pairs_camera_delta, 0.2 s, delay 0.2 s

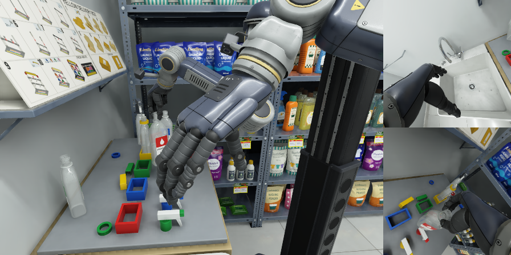R -133 -48 794, 1 93 36, -56 -29 77, 20, tips 15 29 124, 24 64 126, 6 65 125, -10 42 57, -22 41 51. L 20 64 291, 1 93 36, 91 -16 38, 96, tips 15 12 123, 21 -106 124, 4 -106 125, -13 -107 122, -28 -104 102. Base. Camera 563, -1 -93 -36

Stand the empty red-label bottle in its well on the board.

R: position x=-13 y=+21 z=-66 rotation rx=-0.3 ry=-16.1 rz=-6.6 grip=-15 thumb thumb_x=+1 thumb_y=+9 thumb_z=-2 index index_x=-1 index_y=-6 index_z=-2 middle middle_x=+0 middle_y=-3 middle_z=-1 ring ring_x=+0 ring_y=+0 ring_z=+0 little little_x=+0 little_y=+0 little_z=+0 | L: position x=+0 y=+0 z=+0 rotation rx=-0.1 ry=+0.0 rz=+0.0 | base forward=+0 left=+0 turn_left=+0.0
